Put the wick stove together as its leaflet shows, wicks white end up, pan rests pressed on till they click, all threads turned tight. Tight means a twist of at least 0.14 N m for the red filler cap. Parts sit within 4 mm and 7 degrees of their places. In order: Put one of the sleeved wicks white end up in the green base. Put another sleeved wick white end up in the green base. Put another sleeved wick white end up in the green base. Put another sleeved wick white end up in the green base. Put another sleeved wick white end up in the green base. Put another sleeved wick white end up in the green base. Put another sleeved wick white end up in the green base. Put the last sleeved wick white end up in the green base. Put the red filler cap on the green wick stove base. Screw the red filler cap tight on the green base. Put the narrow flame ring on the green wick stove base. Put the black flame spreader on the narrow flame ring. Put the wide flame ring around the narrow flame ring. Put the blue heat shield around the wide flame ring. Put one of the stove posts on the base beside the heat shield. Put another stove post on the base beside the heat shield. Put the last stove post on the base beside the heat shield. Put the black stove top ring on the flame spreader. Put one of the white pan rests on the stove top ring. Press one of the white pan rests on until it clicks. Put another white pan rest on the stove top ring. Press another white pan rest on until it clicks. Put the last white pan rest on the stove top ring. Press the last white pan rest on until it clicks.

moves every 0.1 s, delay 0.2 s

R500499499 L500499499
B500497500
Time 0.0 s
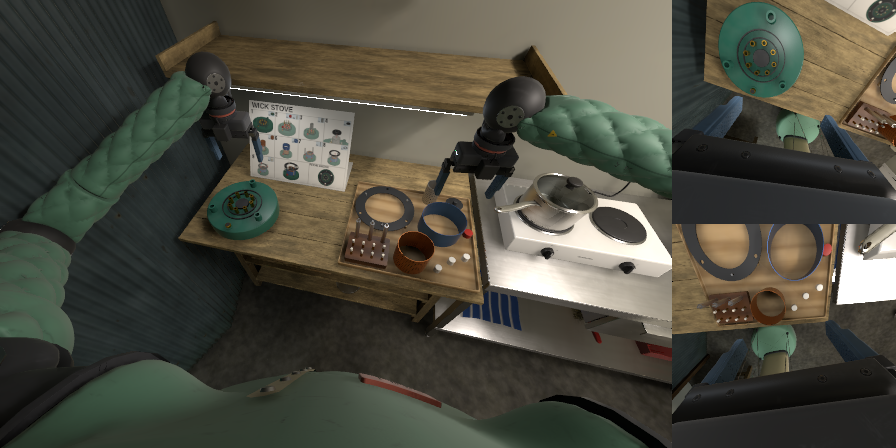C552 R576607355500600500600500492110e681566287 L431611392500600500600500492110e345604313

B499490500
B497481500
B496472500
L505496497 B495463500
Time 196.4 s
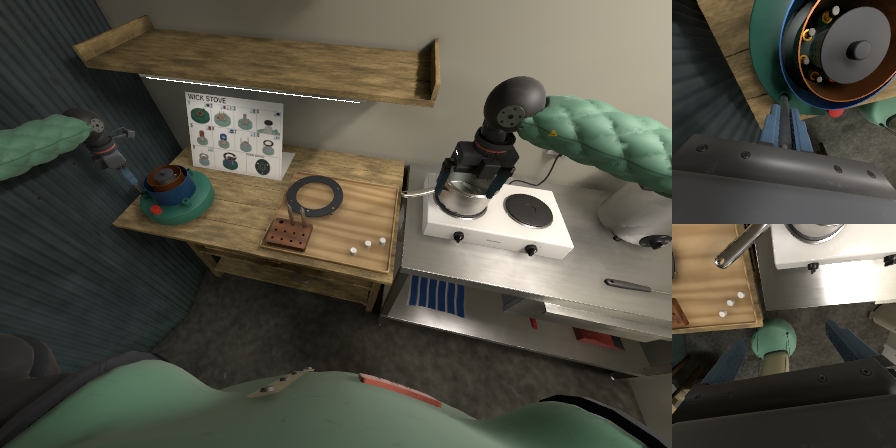C552 R576606355500600500600500492110e682566286 L320651410500600500574500432013e317566286

hold
L502499499
L502501499
L501504498
L501507498
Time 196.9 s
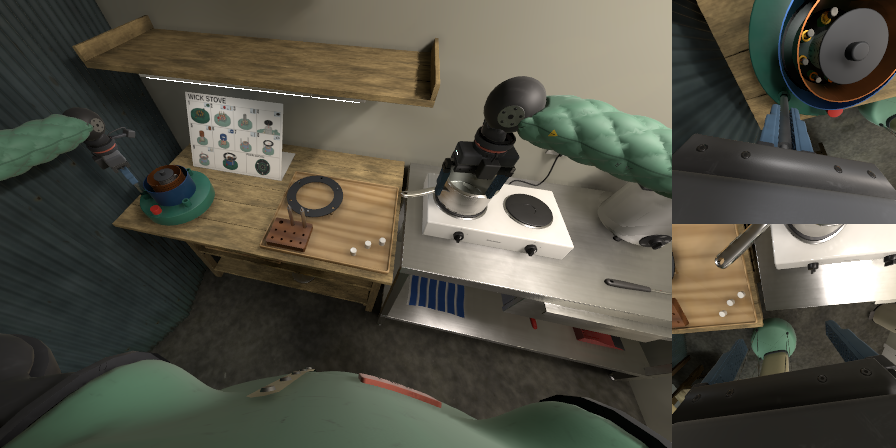C552 R576606355500600500600500492110e682566287 L321651410500600500574500432013e317566286

L501510499
L501511499
L501509499
L501506499
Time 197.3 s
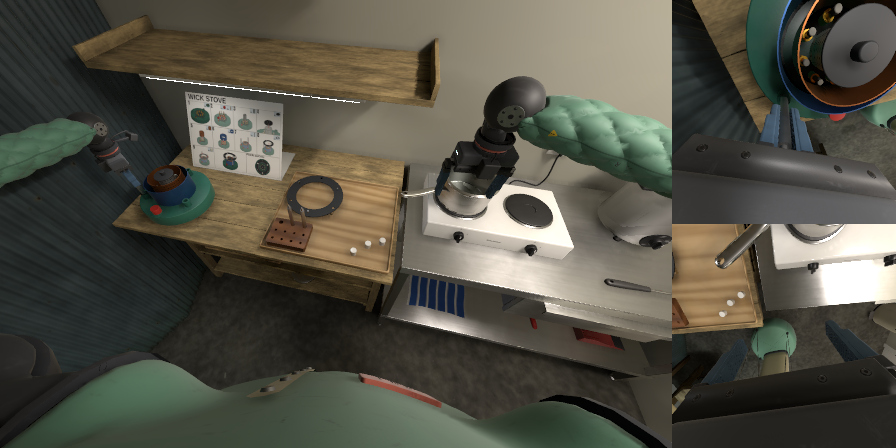C552 R576606355500600500600500492110e682566287 L321656410500600500574500432013e317568287

L501502499
hold
hold
L501498498500500500511
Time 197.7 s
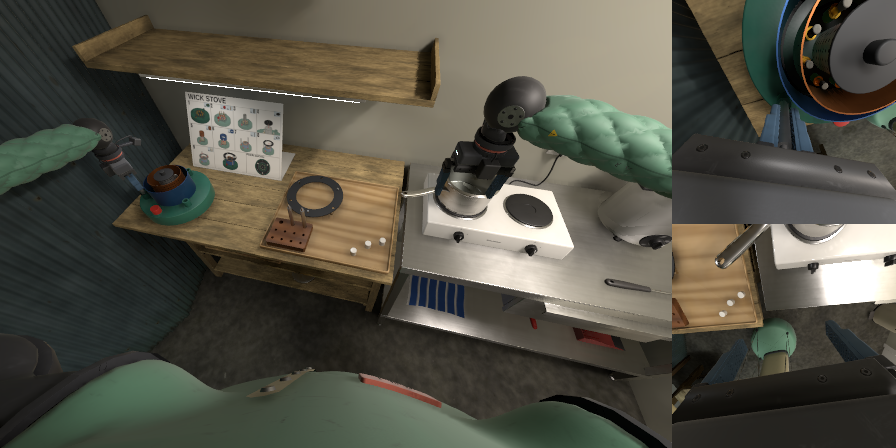C552 R576606355500600500600500492110e682566286 L321658410500600500574500432013e317569287

hold
L501498499
hold
hold
hold
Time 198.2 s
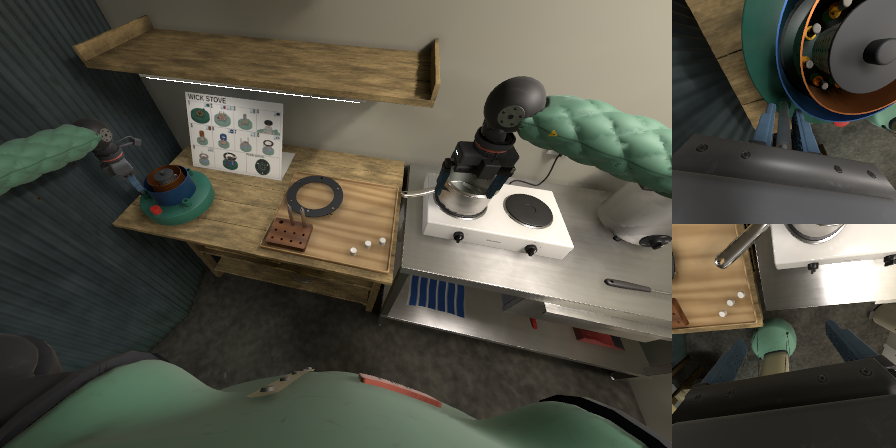C552 R576606355500600500600500492110e682566286 L321658410500600500574500432024e317569287

L501491499500500500504
L501482499
L501469499501499500500
L503456498
L506447497501498499500e498487501
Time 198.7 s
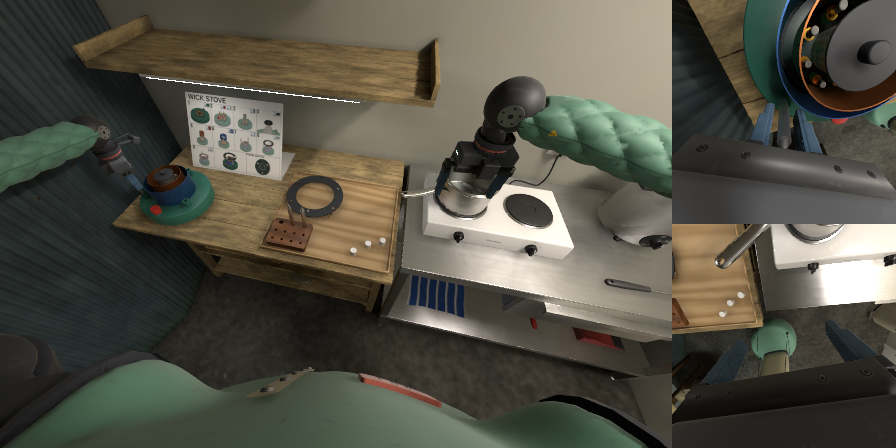C552 R576606355500600500600500492110e682566286 L321654410500600500574500432028e317567286

L512446497501498499500e498486499
L522449496501497499500
L532456493501496499500
L543468492502495498500
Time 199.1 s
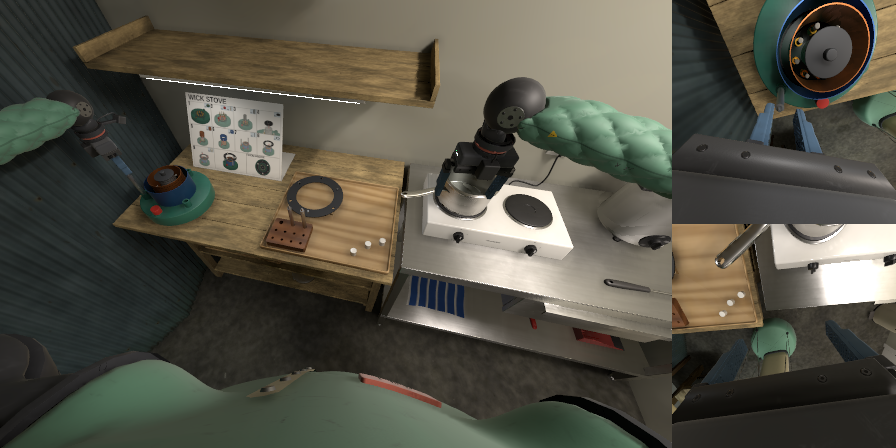C552 R576607355500600500600500492110e682566287 L325633410501600502576501435028e314560282

L552480490502494498500
L554492489502494498500
L556499488502495498500
L556504488502496498500
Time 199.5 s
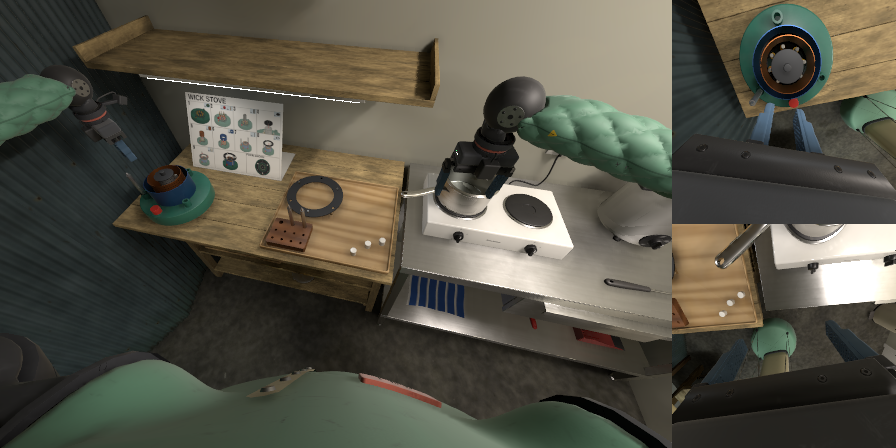C552 R576607355500600500600500492110e681566287 L346621406503600505581501442028e313558280

L556505489502496498500e505506512
L555507489502495498500e506507514
L556509489502494498500e507509516
L555511489503494498500
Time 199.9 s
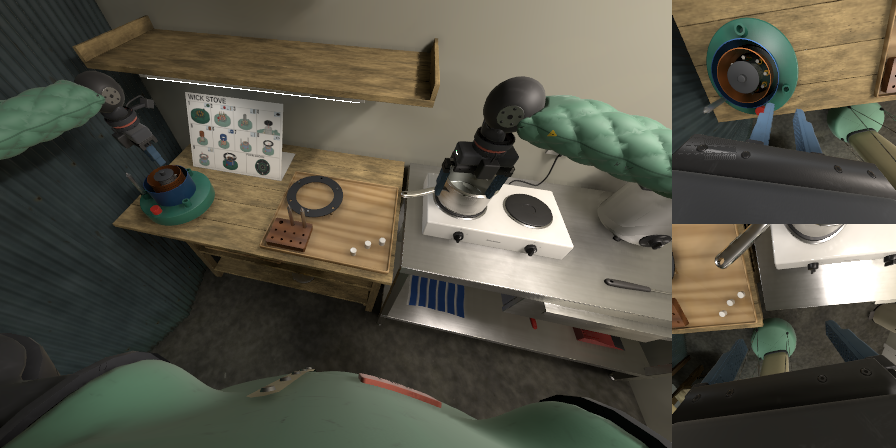C552 R576607355500600500600500492110e681566287 L370624402505600509585501448028e314560282

L553511490503494499500
L554512489503494499500
L554512489502494499500
L554513489502495498500
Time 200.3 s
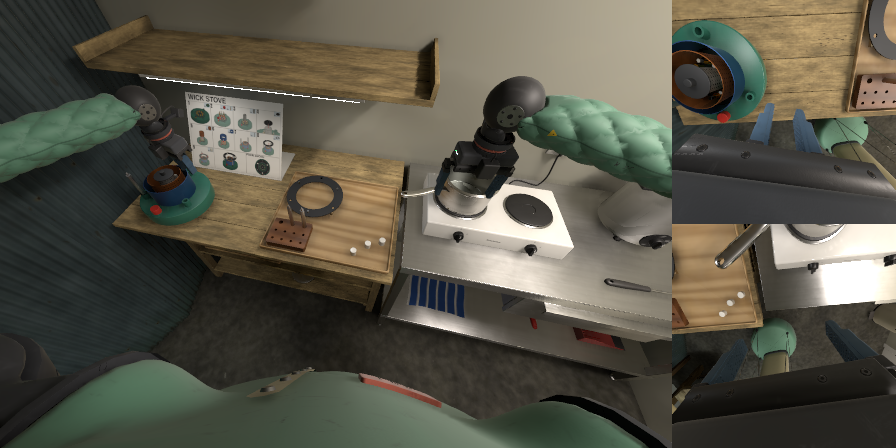C552 R576606355500600500600500492110e681566287 L393630398505599514590501456028e316564288

L554513489503495498500
L554513489503495499500e518518528
L555513489503495499500
L554512490502495499500
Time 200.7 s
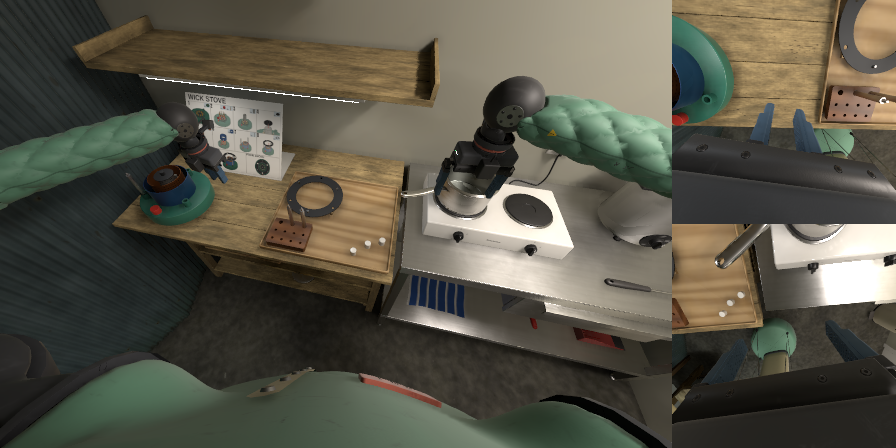C552 R576606355500600500600500492110e681566287 L413635394506598517593501463028e322572297

L554513489502495499500
L554513489503494499500
L553513489503494498500
L549513489502495498500e529523528
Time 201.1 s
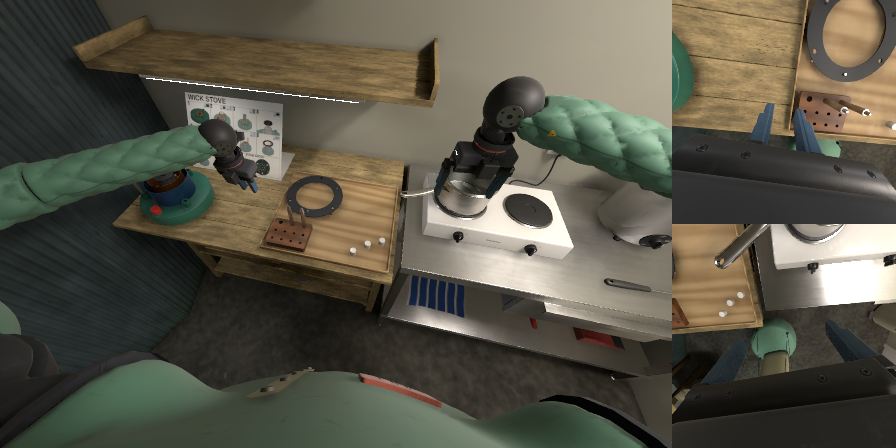C552 R575607355500600500600500492110e681566287 L439642390505597522596501471028e331581308

L544511490502496499500
L533507493502497500500
L520504495501498500500
L508501497
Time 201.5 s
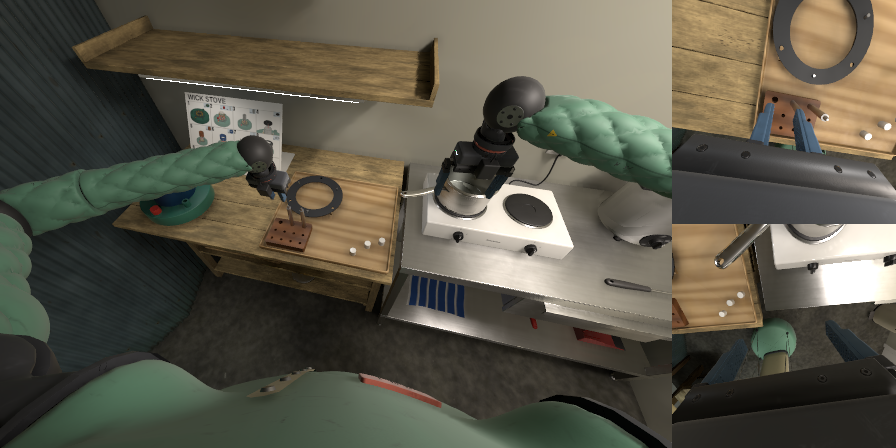C552 R575607355500600500600500492110e680566287 L457647386505597525597500477028e341590318

hold
hold
hold
hold
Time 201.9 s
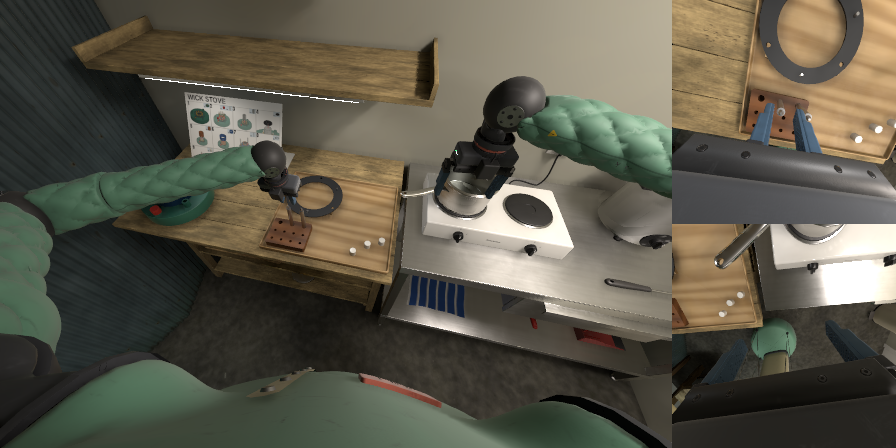C552 R575607355500600500600500492110e680566287 L460648386505597525598501478028e343591319

hold
L499499500
L498499499
L498499499
hold
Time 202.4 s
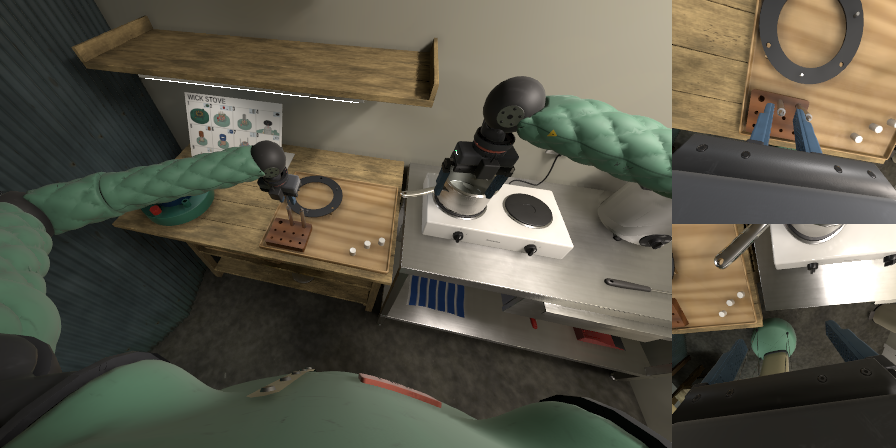C552 R575607355500600500600500492110e680566287 L460648386505597525598501478028e342591319

hold
hold
L500505499
L500513499
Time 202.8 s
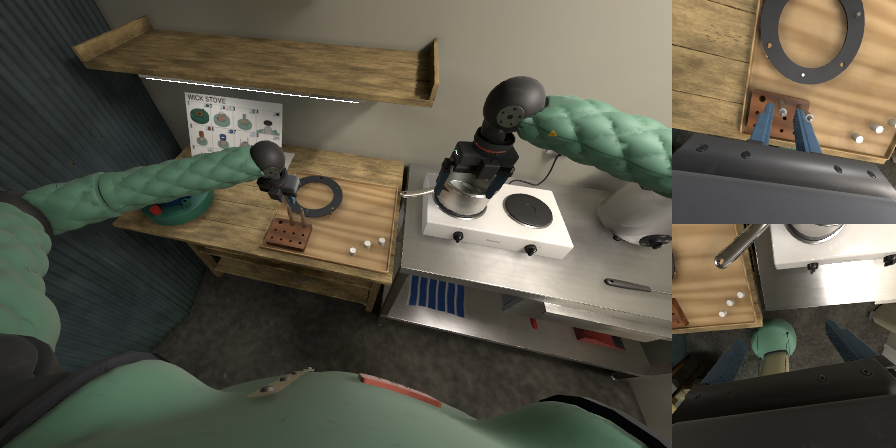C552 R575607355500600500600500492110e681566287 L460648386505597525598500478028e342591319

L499522498
L499529498
L500532499
L500531499e505512499
